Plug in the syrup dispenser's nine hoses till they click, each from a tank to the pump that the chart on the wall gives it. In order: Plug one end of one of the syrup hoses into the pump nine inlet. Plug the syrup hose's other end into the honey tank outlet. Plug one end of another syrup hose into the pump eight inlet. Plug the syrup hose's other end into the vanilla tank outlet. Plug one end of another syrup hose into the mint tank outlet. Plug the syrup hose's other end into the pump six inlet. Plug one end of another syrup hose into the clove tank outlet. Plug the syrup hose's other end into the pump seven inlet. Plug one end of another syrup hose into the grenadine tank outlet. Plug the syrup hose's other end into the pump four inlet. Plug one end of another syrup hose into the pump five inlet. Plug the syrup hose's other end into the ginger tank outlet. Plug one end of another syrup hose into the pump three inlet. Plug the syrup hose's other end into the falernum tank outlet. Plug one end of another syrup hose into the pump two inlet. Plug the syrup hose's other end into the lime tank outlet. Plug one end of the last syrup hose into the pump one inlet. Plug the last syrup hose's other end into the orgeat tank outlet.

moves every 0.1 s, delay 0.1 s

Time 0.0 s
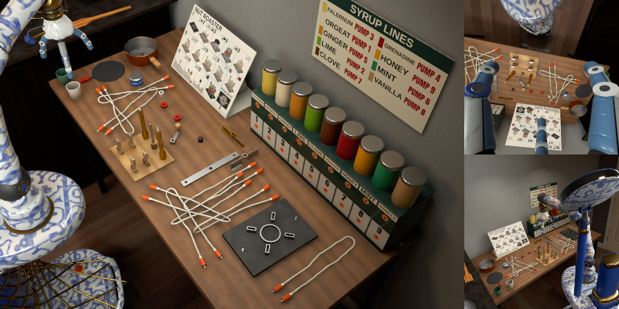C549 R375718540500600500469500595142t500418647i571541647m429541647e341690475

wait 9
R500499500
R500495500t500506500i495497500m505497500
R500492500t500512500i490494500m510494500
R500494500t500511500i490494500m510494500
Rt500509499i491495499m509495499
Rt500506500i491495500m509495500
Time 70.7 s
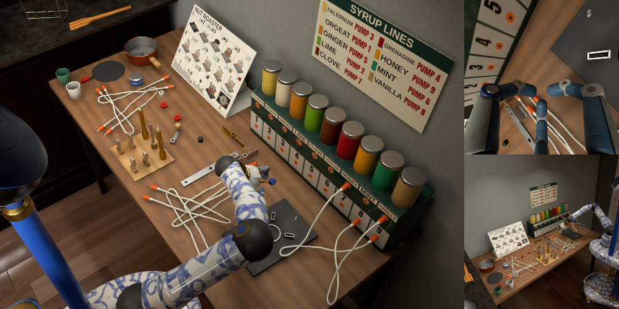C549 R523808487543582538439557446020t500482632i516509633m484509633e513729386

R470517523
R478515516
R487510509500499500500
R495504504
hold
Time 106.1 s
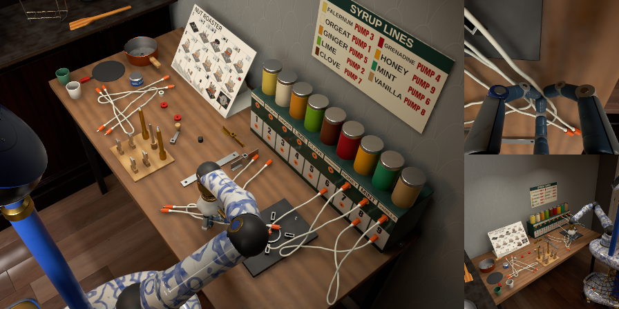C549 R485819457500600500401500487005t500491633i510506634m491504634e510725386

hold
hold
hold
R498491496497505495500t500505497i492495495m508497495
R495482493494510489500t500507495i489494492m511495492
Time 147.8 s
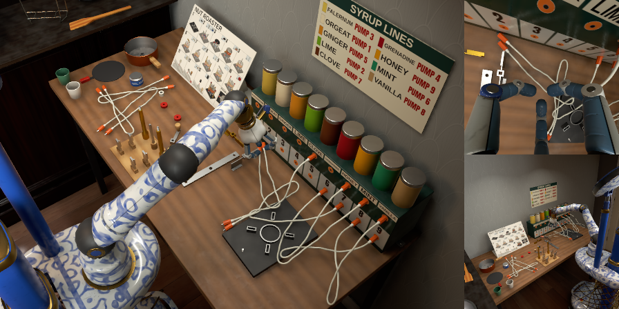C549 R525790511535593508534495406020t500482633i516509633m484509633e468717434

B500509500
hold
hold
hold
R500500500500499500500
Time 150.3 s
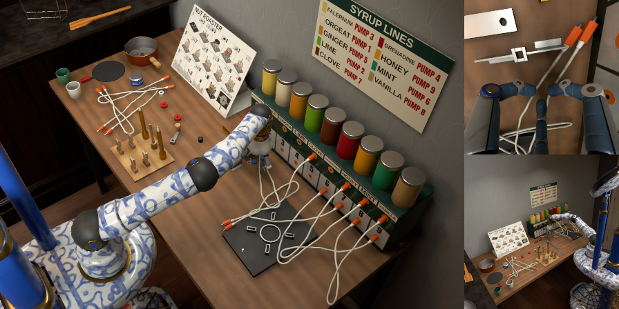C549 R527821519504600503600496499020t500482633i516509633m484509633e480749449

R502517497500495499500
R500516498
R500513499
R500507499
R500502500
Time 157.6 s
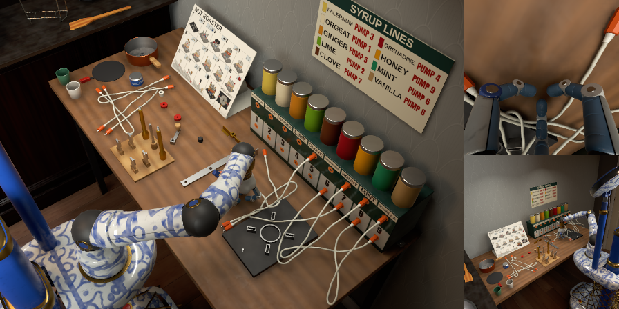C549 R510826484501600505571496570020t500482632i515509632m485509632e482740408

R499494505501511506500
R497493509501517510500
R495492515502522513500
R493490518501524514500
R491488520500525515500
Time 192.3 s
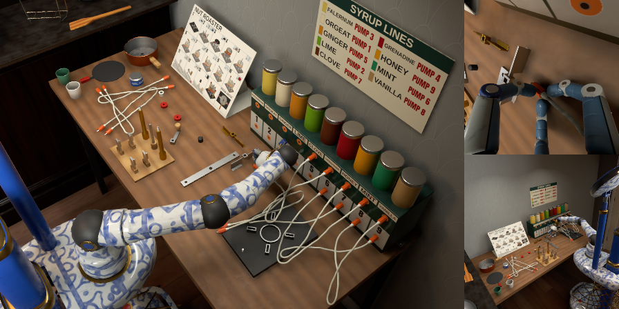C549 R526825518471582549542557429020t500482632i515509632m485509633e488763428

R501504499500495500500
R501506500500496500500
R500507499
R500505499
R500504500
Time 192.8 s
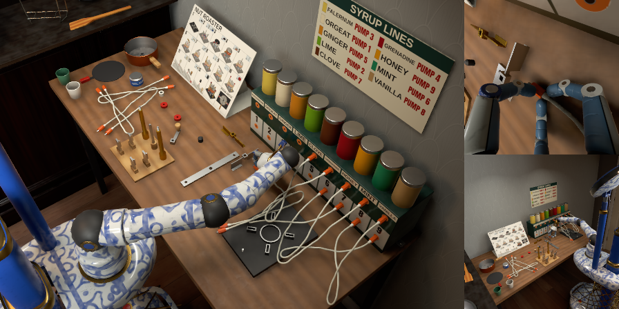C549 R526827518469582548545557432019t500482632i516508632m485508632e488765431

Ri496498500m504498500
hold
Ri496498500m504498500
Rt500500501i496498500m500501500
Ri496498501m500501500
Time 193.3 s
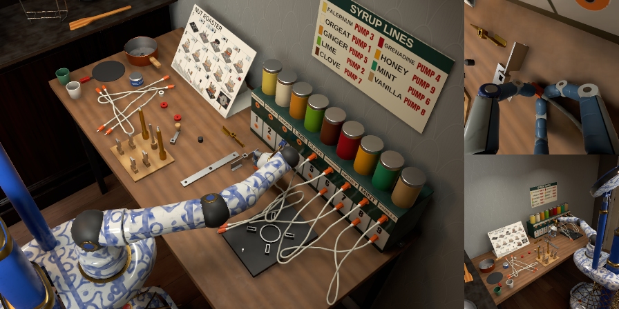C549 R526827518468582548545557432015t500481632i512506632m487506633e488766431

Ri499500499m501500499
Rt500503499i497499497m504498498
Ri496499496m505498497
R500501501
R500498501
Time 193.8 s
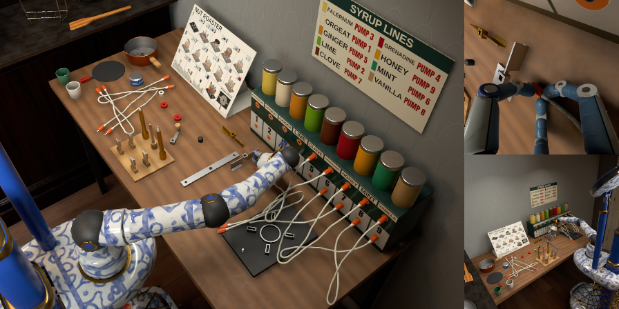C549 R526827518468582548545557432014t500481632i511506632m488507632e488766431

R500494500t500503499
R500491500
R500490500t500502500i497499499m504498499
R499490500m504498499
R499493500t500501500i496499499
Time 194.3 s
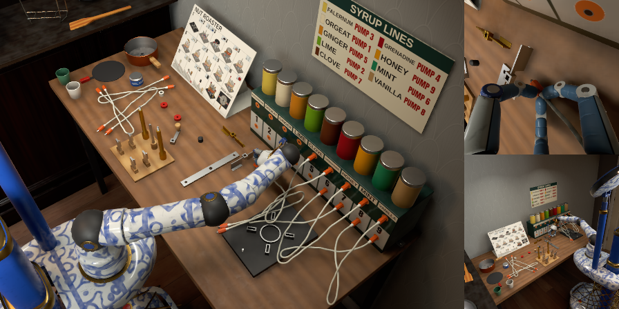C549 R526823518469582548545557432009t500485631i510504631m490505632e488763430

R500496500t500501500i495499498m505498498
Rt500502500i495499498
hold
R500500500
R499498498500504500500t500505497i490496493m510496493
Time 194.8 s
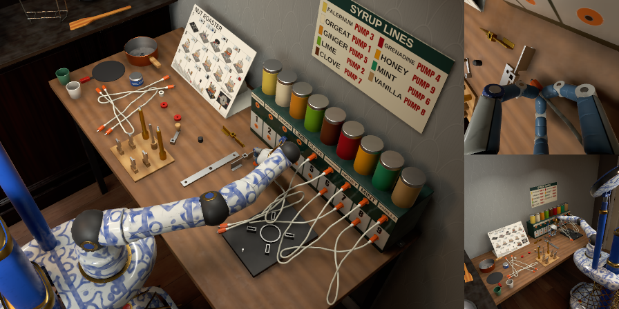C549 R526822518468582548545557432008t500486631i510504632m490504632e488763430

R497494494500511500500t500507496i488495491m512494491
R495487488500518500500i487494491m513494491e498481459
R494482484500525500500t500506496i486494490m514493490e494472453
R494482481501528500500t500504498i485495490m515494490e488463455
R496485480501529500500t500505498i484494489m515494489
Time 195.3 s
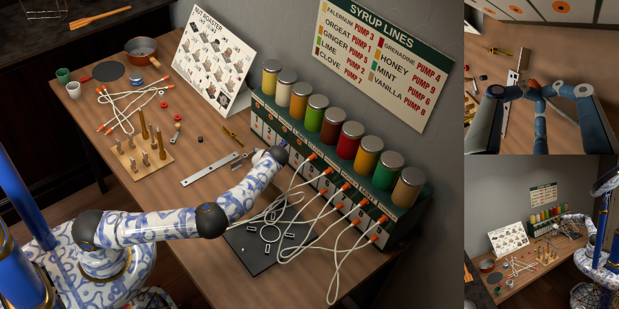C549 R524816513485582555522557421003t500491628i510502632m491502632e487754415

R498488483500529500500i484494488m516494488
R500492487500529500500t500506498i483494487m517493487
R501494490500529500500t500507497i482493486m518493486
R502495491500529500500i481493485m519492485
R502496492500527500500t500508495i480492483m520491483
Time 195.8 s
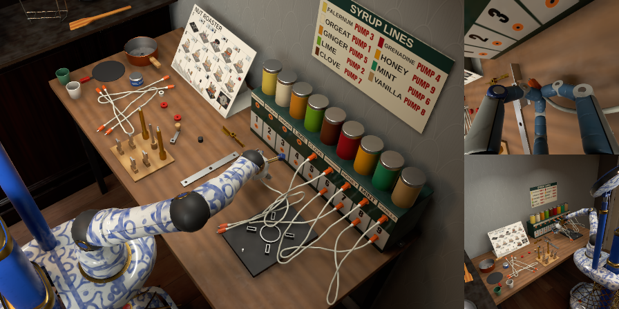C549 R525811505520582554472558423002t500492629i510502633m491503634e473725408

R502497492500523500500i479491482
R503498494500515500500t500509494i478491481m521491481
R502498498499507500500
hold
hold
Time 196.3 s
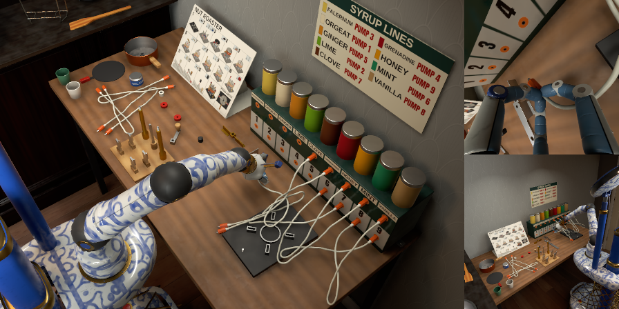C549 R526810502532582548454557432002t500492629i509502634m491502634e466715417

hold
hold
R506501501498503499500
R514502504497507497500
R524503509495510495500
R532504511494513494500e495502550
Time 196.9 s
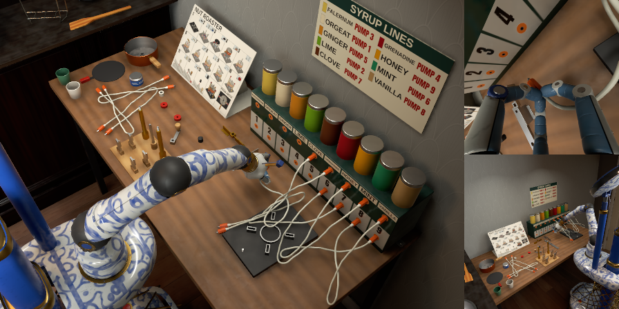C549 R529811503536582544452556433002t500493629i509502634m491502634e465714422

R534505512494515493500e493505554
R532505511494515492500e492509553
R525507508495513492500
R516508506497509493500
R508505503498505496500
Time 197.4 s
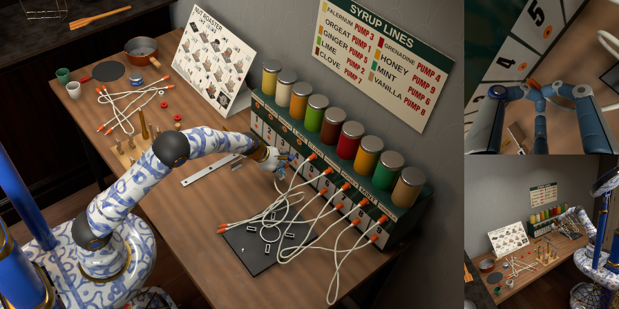C549 R546814508553581525443556440001t500493629i509502634m491502634e463718447

hold
hold
hold
R504499502501501498500
R508499504502501497500
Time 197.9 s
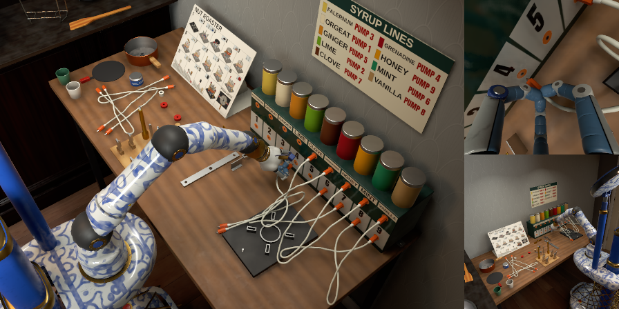C549 R548816509557579521442557442001t500493629i509502634m491503634e461720453

R508499506502500497500
R507499505
R507499505
R509500506i478490480m522490480
R510501508
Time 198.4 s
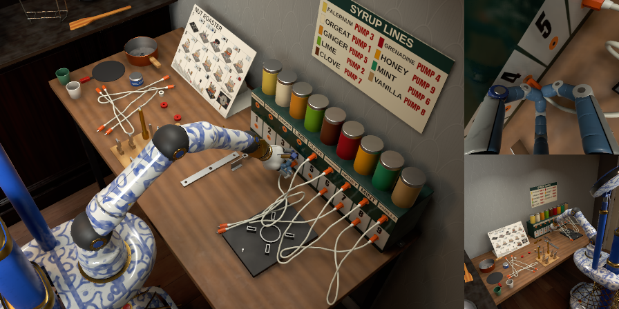C549 R551815511560577522444560443001t500493628i509503634m491503634e462721454

R511500508t500508495
R509500506
R507500505
R502501501i477488480
R498501498
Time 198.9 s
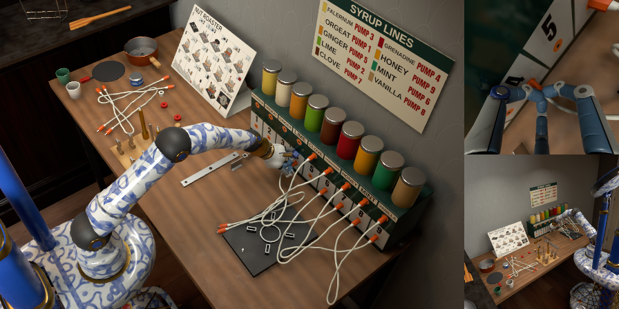C549 R553815512560577522443560443001t500496628i509505634m491506633e464723454

R497500498i477488480m522487480
hold
R499500499500500501500
Rt500509494
hold
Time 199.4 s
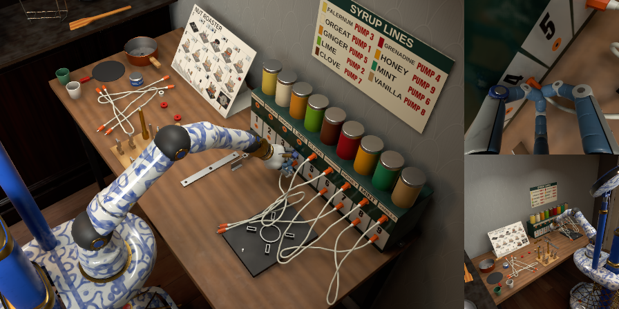C549 R552815512559577523444560443001t500493629i509502634m491503634e463722454

hold
Rt500504497i483493485m516493485
Rt500496501i496501494m503500494
R498499498t500490503i505506498m494505498
R498499498t500490504i507508499m493507499
R498499498t500492503i508508500m492507500
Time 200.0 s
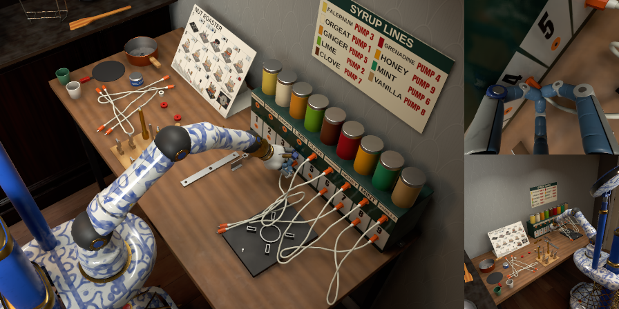C549 R552816511559577523443560443005t500489630i510503632m490504632e463722454

R497499499i504503501m496503501
R495493499
R492486498t500497500i502500500m498501500
R490485496498497500500t500494500i504502500m496502500
R490488494494494501500t500495500
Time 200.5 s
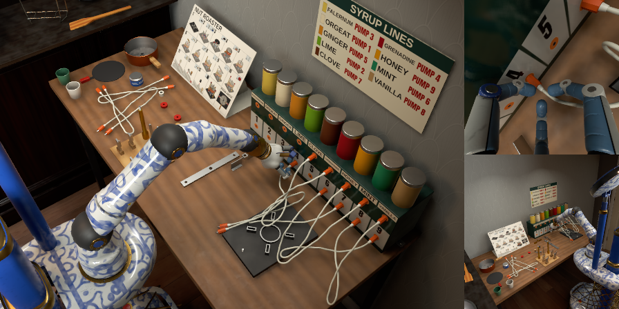C549 R549812510559577523444560443022t500481633i517510633m483510633e460718453

R488492491488487502500i503502500
R485496487484480503500
R481498482482477503500
R477499479482476503500
R473500477483474504500
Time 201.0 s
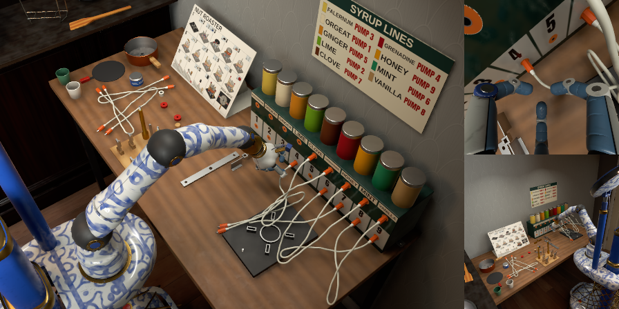C549 R541809504551584520462542418031t500476633i521512633m480512633e461714442

R471501475483474505500
R470502473484474505500
R468503471485473506500
R468503470486473506500
R468504471487473506500e491492478
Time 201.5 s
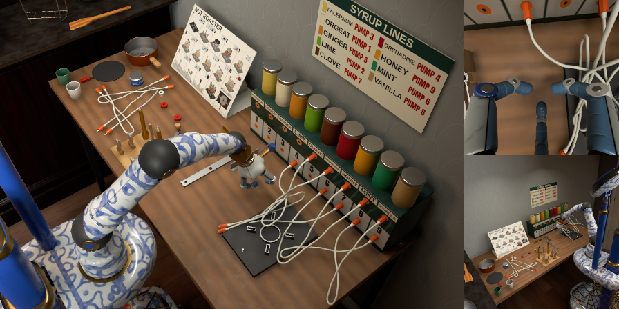C549 R525809490537592514507513401032t500476633i521512633m480512633e458708428

R468505472488472507500
R468506472488472507500
R470507473489472507500
R473507475491471508500
R476508477492471509500
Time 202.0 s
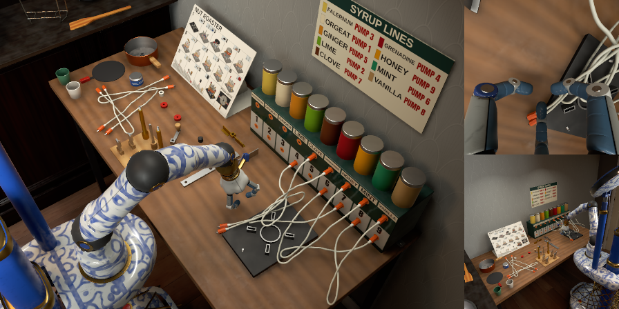C549 R506812473520598507561493421032t500476633i521512633m480512633e453704413

R478509479492471508500
R481509483493471508500
R485509486495472509500
R490509490496478508500
R494508494497485505500
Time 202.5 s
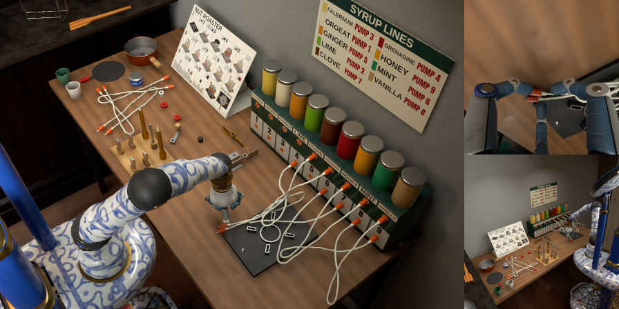C549 R496817463505600502592496461032t500476633i521512633m480512633e456708405

R496504497499492503500
R499501499
hold
R500500500
R500501499500501500500
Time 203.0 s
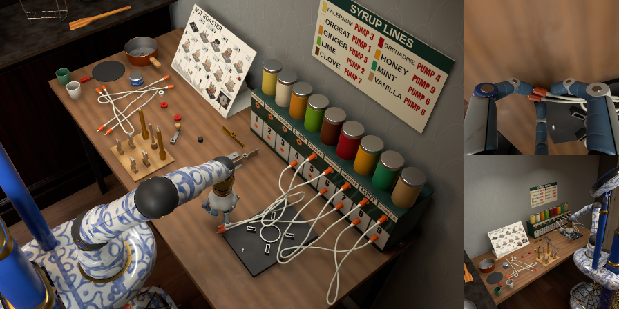C549 R494819461500600500597500475032t500476633i521512633m480512633e459711403

R501508498500507500500
R502516496500512500500
R503518497500510499500
R502516498500507499500
R500515499
